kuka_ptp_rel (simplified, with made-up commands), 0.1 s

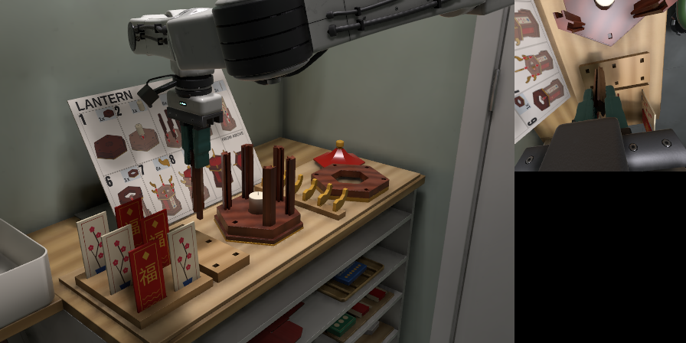R joints -71 79 97 92 -79 -84 68, 776 180 183, 0 0 -100, -100 1 0, 17. Torso joints 523. Base. Camera 91 784 527, 62 -69 -38, -75 -66 -1

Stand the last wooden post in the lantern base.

PTP_REL {A1 0.14, A2 0.51, A3 0.54, A4 1.10, A5 -0.48, A6 0.24, A7 8.03}
GRIP(0.2)
